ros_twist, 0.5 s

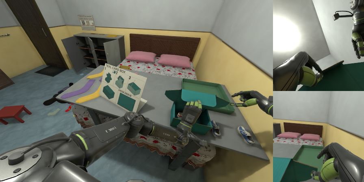R 668 -324 234, 38 54 -75, 92 -17 35, 25, tips 15 19 125, 15 74 126, 6 44 75, -10 40 66, -22 39 59. L 590 -145 213, 98 -18 6, 6 2 -100, 0, tips 15 -40 123, 16 -54 126, 6 -45 62, -10 -43 56, -22 -42 51. Base. Camera 101 30 625, 70 30 -65, 39 -92 0

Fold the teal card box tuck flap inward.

right_twist: {linear: {x: 0.000, y: 0.000, z: 0.000}, angular: {x: 0.00, y: 0.00, z: 0.00}}
right_gripper: {position: 0.025}
right_thumb: {thumb_x: 0.000, thumb_y: 0.000, thumb_z: 0.000}
right_index: {index_x: 0.000, index_y: 0.000, index_z: 0.000}
right_middle: {middle_x: 0.000, middle_y: 0.000, middle_z: 0.000}
right_ring: {ring_x: 0.000, ring_y: 0.000, ring_z: 0.000}
right_little: {little_x: 0.000, little_y: 0.000, little_z: 0.000}
left_twist: {linear: {x: -0.059, y: 0.009, z: 0.059}, angular: {x: -0.04, y: 0.37, z: 0.00}}
left_gripper: {position: 0.026}
left_thumb: {thumb_x: 0.000, thumb_y: 0.041, thumb_z: 0.004}
left_index: {index_x: -0.003, index_y: -0.056, index_z: -0.003}
left_middle: {middle_x: 0.000, middle_y: 0.002, middle_z: 0.015}
left_ring: {ring_x: 0.000, ring_y: 0.003, ring_z: 0.011}
left_little: {little_x: -0.001, little_y: 0.002, little_z: 0.006}
cmd_vel: {linear: {x: 0.000, y: 0.000}, angular: {z: 0.000}}
